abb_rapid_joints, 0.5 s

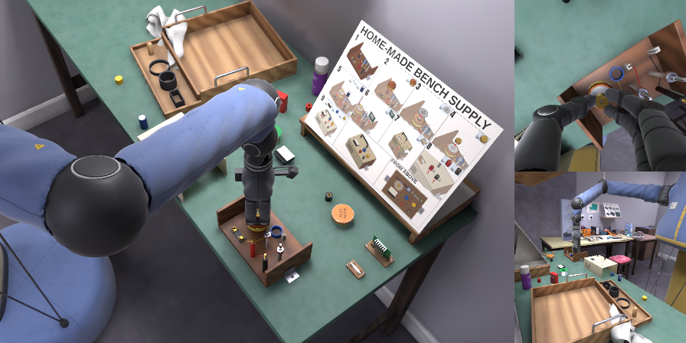R joints 102 44 -122 101 -65 4 -111, 759 -317 72, 0 0 -100, -22 -98 0, 14, tips 0 -19 177, 15 17 178, -15 17 178. Torso joints 739. Base. Camera 608 -994 1159, 13 58 -80, 98 -22 0
MoveAbsJ [101.9,43.8,-122.4,101.1,-64.7,3.9,-111.5], vmax, fine, tool0;
g_MoveTo 13.7;
Set_thumb [0.0,-19.1,176.6];
Set_index [15.2,17.0,178.0];
Set_middle [-15.2,17.1,177.9];
Set_torso [738.5];
Set_base [0.0,0.0,0.0];

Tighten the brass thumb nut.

MoveAbsJ [99.1,44.8,-118.0,100.4,-67.8,2.2,-57.7], vmax, fine, tool0;
g_MoveTo 0.3;
Set_thumb [0.0,-10.7,173.7];
Set_index [15.2,12.0,175.8];
Set_middle [-15.2,13.5,176.3];
Set_base [0.1,-0.1,0.0];
